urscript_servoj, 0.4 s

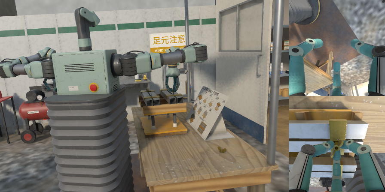R joints 104 71 -101 110 -120 108 17, 426 -399 259, 1 1 -100, -97 22 -1, 12, tips 0 -15 147, 13 7 146, -11 6 145. L joints 89 81 -71 121 -130 132 90, 349 422 314, 0 0 -100, -15 99 0, 68, tips 0 42 147, 36 -21 147, -36 -21 147. Torso joints 428. Base. Camera -1031 -499 537, 96 20 -21, 19 -98 -7
servoj([1.8068, 1.2389, -1.7700, 1.9209, -2.0878, 1.8763, 0.2997]) # right
rq_move(233) # right
set_thumb([0.000, -0.015, 0.147]) # right
set_index([0.013, 0.007, 0.146]) # right
set_middle([-0.011, 0.006, 0.145]) # right
servoj([1.5511, 1.4215, -1.2469, 2.1066, -2.2628, 2.3104, 1.5746]) # left
rq_move(133) # left
set_thumb([0.000, 0.042, 0.147]) # left
set_index([0.036, -0.021, 0.147]) # left
set_middle([-0.036, -0.021, 0.147]) # left
set_torso([0.428])
set_base([0.000, 0.000, 0.0000])

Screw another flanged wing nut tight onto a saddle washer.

servoj([1.8043, 1.2524, -1.7703, 1.9341, -2.0908, 1.8739, 0.3004]) # right
rq_move(255) # right
set_thumb([0.000, -0.002, 0.140]) # right
set_index([0.005, -0.002, 0.141]) # right
set_middle([-0.005, -0.005, 0.139]) # right
servoj([1.5517, 1.4226, -1.2461, 2.1091, -2.2623, 2.3115, 1.5755]) # left
set_thumb([0.000, 0.041, 0.147]) # left
set_index([0.037, -0.021, 0.147]) # left
set_middle([-0.037, -0.021, 0.147]) # left
set_base([0.000, 0.000, 0.0003])
